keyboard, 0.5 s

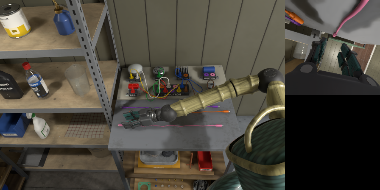R -167 970 719, -95 30 9, -9 1 -100, 46. Base. Camera 1845, -6 73 68, 100 9 0

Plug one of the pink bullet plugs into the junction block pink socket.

> a18 f16 w6 x24
